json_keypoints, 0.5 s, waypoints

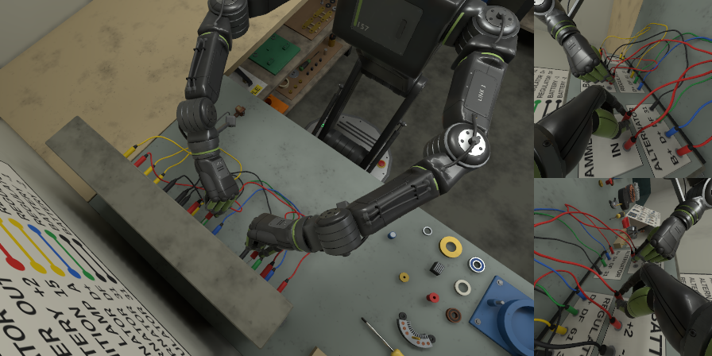R 720 -31 207, 62 0 -79, 1 100 0, 1, tips 14 35 124, 16 58 126, 6 44 65, -10 42 58, -21 41 52. L 724 111 208, 56 -2 -83, 3 100 0, 0, tips 15 -38 124, 15 -62 125, 6 -44 65, -10 -42 58, -21 -41 53. Base. Camera 781 223 922, -26 -27 -93, -64 77 -5
{"right": {"points": [646.1, -30.8, 301.8, 720.1, -41.4, 207.4, 720.2, -20.6, 207.4], "thumb": [14.3, 35.4, 124.2], "index": [15.7, 58.1, 126.1], "middle": [6.1, 44.2, 64.7], "ring": [-9.9, 41.9, 57.5], "little": [-21.3, 41.3, 52.1]}, "left": {"points": [656.2, 113.9, 307.0, 723.9, 121.5, 207.7, 723.2, 101.5, 207.8], "thumb": [14.6, -38.2, 123.8], "index": [15.4, -61.6, 125.3], "middle": [6.4, -43.9, 65.0], "ring": [-9.8, -41.9, 58.3], "little": [-21.5, -40.9, 52.6]}, "base": [0.0, 0.0, 0.000]}

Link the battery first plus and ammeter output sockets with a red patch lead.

{"right": {"points": [650.4, -31.6, 302.0, 724.5, -41.9, 207.7, 724.7, -21.9, 207.8], "thumb": [15.4, 42.8, 122.1], "index": [16.8, 50.7, 123.9], "middle": [6.1, 44.2, 64.8], "ring": [-10.1, 42.1, 57.2], "little": [-20.9, 41.3, 52.2]}, "left": {"points": [661.4, 113.8, 306.3, 729.1, 121.5, 207.1, 728.5, 101.5, 207.1], "thumb": [15.1, -43.2, 122.2], "index": [15.7, -56.2, 124.0], "middle": [6.4, -44.0, 65.3], "ring": [-9.9, -41.8, 58.4], "little": [-21.1, -41.0, 52.7]}, "base": [0.0, -0.1, 0.000]}
